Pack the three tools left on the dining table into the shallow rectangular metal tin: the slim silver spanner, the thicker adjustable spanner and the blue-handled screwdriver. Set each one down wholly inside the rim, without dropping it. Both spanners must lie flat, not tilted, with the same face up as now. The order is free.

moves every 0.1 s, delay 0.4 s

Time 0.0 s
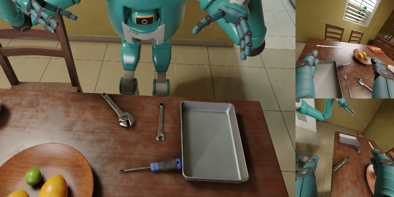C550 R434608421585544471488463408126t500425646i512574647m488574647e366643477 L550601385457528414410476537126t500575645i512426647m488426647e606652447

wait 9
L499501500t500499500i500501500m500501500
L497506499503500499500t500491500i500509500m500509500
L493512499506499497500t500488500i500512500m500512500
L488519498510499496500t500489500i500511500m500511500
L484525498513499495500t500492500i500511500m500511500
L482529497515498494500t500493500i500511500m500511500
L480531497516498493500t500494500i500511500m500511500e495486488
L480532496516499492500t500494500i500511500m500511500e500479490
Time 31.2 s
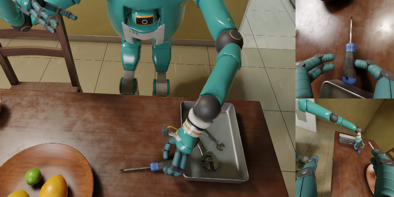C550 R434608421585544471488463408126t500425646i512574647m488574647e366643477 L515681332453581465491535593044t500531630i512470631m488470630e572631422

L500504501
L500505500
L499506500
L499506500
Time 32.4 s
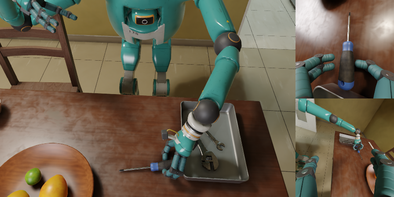C550 R434608421585544471488463408126t500425646i512574647m488574647e366643477 L514686333452581465492535593044t500531629i512470631m488470630e571634422

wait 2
Lt500495500i500503500m500503500
Lt500494500i500505500m500505500
hold
Lt500496500i500505500m500505500
Li500505500m500505500
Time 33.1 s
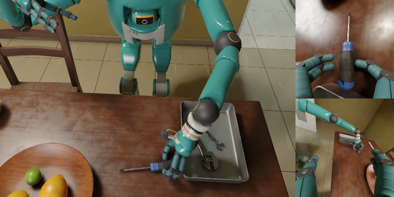C550 R434608421585544471488463408126t500425646i512574647m488574647e366643477 L514686333452581465492535593044t500531630i512470631m488470630e571634422

Li500505500m500505500
Lt500503499i500505500m500499500
Li500505500m500499500
Li500505500
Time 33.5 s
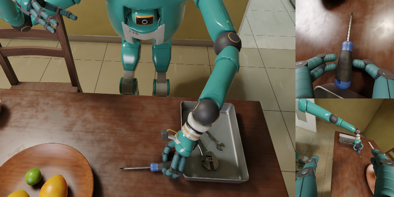C550 R434608421585544471488463408126t500425646i512574647m488574647e366643477 L514686333452581465492535593034t500526630i512475630m488475630e571634422

Lt500501500i500505500
Li500502500
Lt500494499i500501499m500503499
Lt500491498i500503498m500506498
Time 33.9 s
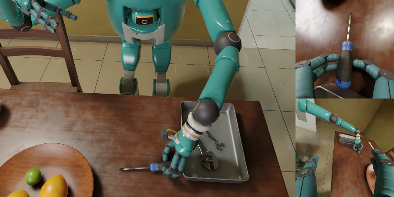C550 R434608421585544471488463408126t500425646i512574647m488574647e366643477 L514686333452581465492535593031t500527629i512481630m488476631e571634422

Lt500494498i500502498m500504498
Li500505498
Lt500495498i500506497m500503499
Lt500494498i500507497m500504499
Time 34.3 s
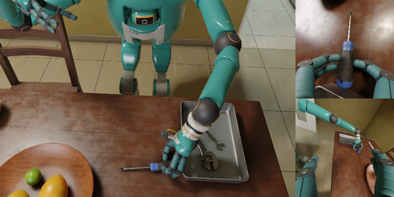C550 R434608421585544471488463408126t500425646i512574647m488574647e366643477 L514686333452581465492535593030t500527629i512484631m488476631e571634422

hold
Lt500492497i500508497m500505499
L499500500
L496497500
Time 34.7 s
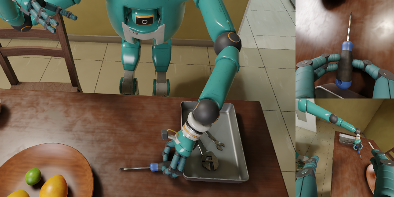C550 R434608421585544471488463408126t500425646i512574647m488574647e366643477 L514686333452581465492535593027t500525629i512483631m488478630e571634422

L492491501
L492480501
L496469501499499500500
L502467503499494500500t500490495i500509495m500505498
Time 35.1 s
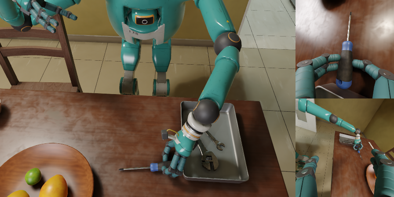C550 R434608421585544471488463408126t500425646i512574647m488574647e366643477 L514686333452581465492535593027t500525630i512483631m488479630e571634422

L508473507500487500500t500489495i500510495m500506498
L514482511500483500500t500488495
L518490515500482500500
L520496516500482501500
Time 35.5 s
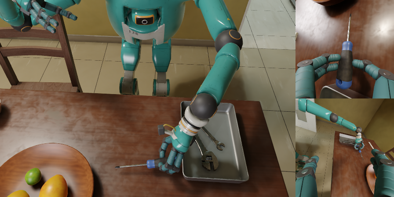C550 R434608421585544471488463408126t500425646i512574647m488574647e366643477 L512678333453581464491536593027t500525630i512483631m488479630e572630421

L520498516500481501500i500511494
L520500516501481501500
L520500516501481500500
L521500516500481500500
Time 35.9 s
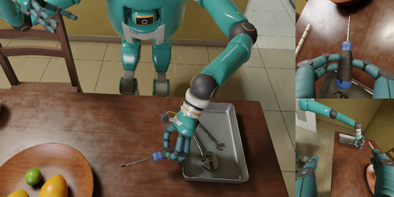C550 R434608421585544471488463408126t500425646i512574647m488574647e366643477 L517670337463581454470536588026t500525630i512483631m488479630e584625424

L521499516500481500500
L520500516501481500500
L520500516500481500500
L521500516500481500500
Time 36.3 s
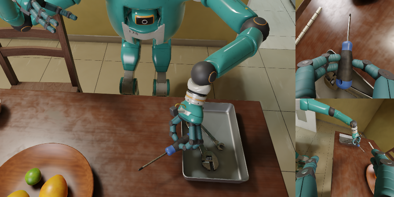C550 R434608421585544471488463408126t500425646i512574647m488574647e366643477 L527669344476581446447536577026t500525630i512483631m488479630e594623429

L520500516500482501500
L520500515500482501500
L519500515501481500500
L520500515501481500500
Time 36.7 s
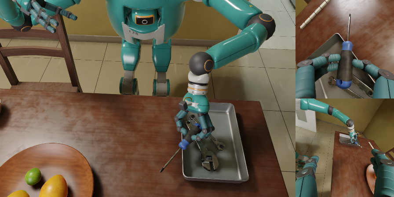C550 R434608421585544471488463408126t500425646i512574647m488574647e366643477 L536669351493580441427536558026t500525630i512483631m488479630e600622432

L520500515500481500500
L521500516500481500500
L520500516500482500500
L520500515500482499500
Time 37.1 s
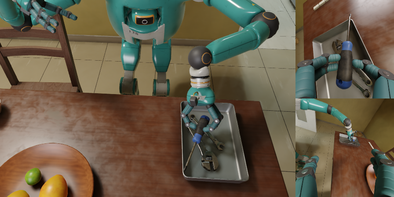C550 R434608421585544471488463408126t500425646i512574647m488574647e366643477 L545669358509581442413536535026t500525630i512483631m488479630e603622434

L520500515500482499500
L522504516500484500500
L522509516500488500500
L517516512501493500500
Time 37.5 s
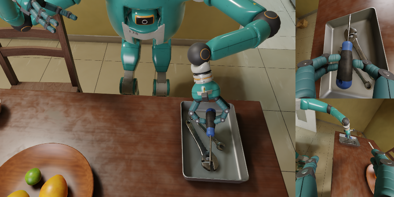C550 R434608421585544471488463408126t500425646i512574647m488574647e366643477 L556669366527581447407535506026t500525630i512483631m488479630e605622436

L512521508
L506520504500500500500
L502514502
L500506500
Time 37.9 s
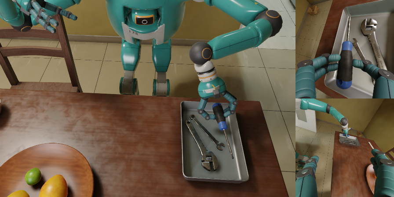C550 R434608421585544471488463408126t500425646i512574647m488574647e366643477 L565671372537580454407536488026t500525630i512483631m488480630e607622438

L499502500
Lt500488493m500505499
hold
L500500500
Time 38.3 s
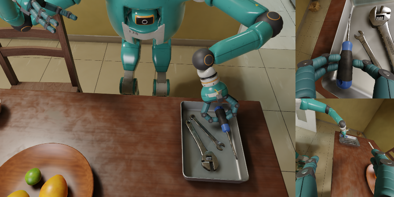C550 R434608421585544471488463408126t500425646i512574647m488574647e366643477 L568679375538581455408536486026t500525630i512483631m488480630e609625440

L500501501500499500500
L500503503500498500500
L500504504500498500500
L501504504500498500500
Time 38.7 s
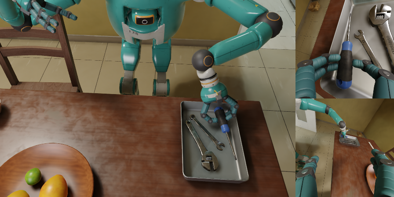C550 R434608421585544471488463408126t500425646i512574647m488574647e366643477 L568680375538581455408536486026t500524630i512483631m488479630e609625440

L501504502
L500505500
L500505500
L500505500
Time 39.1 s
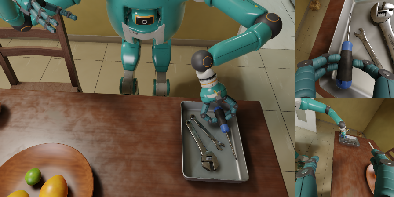C550 R434608421585544471488463408126t500425646i512574647m488574647e366643477 L568681376539581456408536484026t500524630i512483631m488479631e609626440

L500506500
L500506500
L500505500
L500505500
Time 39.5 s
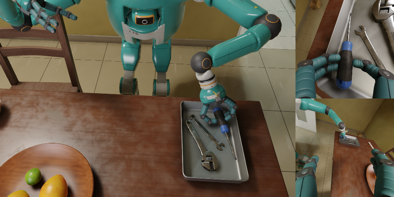C550 R434608421585544471488463408126t500425646i512574647m488574647e366643477 L568683376539581456408536483026t500524630i512483631m488479631e609627440

L500500500
hold
hold
hold
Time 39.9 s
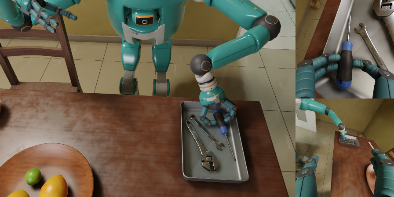C550 R434608421585544471488463408126t500425646i512574647m488574647e366643477 L568685376540581456408536483027t500524630i512482631m488479631e609628440

hold
hold
Lt500489494
Lt500495497i500506497m500503499
Lt500501500i500500501m500500501
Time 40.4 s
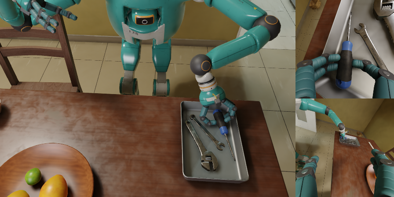C550 R434608421585544471488463408126t500425646i512574647m488574647e366643477 L568685376540581456408536483027t500524630i512482631m488479631e609628440

Lt500502500i500498500m500498500
Lt500503500i500496500m500497500
Lt500504500i500495500m500496500
Li500492500m500496500
Lt500501500m500498500
Lt500499500i500496499m500499499
Li500499499
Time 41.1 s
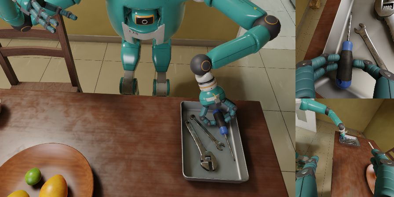C550 R434608421585544471488463408126t500425646i512574647m488574647e366643477 L568685376540581456408536483031t500527630i512480631m488477631e609628440

hold
hold
hold
L500491501t500505500i500495500m500495500
L500480501t500508503i500492503m500492503
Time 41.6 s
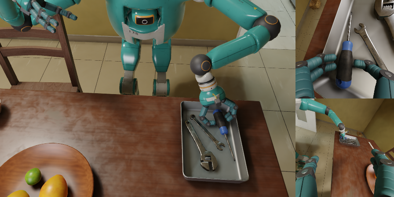C550 R434608421585544471488463408126t500425646i512574647m488574647e366643477 L568685376540581456408536483037t500528630i512474631m488474630e609628440

L500468500499500501500
L500462501498500502500t500504502
L500458505493499506500
L499458510488498510500
L499460517487498512500
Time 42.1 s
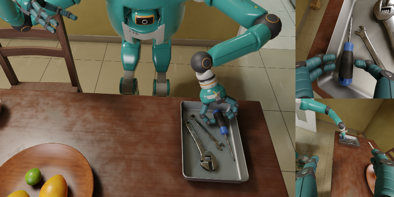C550 R434608421585544471488463408126t500425646i512574647m488574647e366643477 L568681376539581456408536483044t500531630i512470631m488470631e609626440

L499464521487498512500
L498472522488498510500
L498480522490499508500
L498486518493499506500
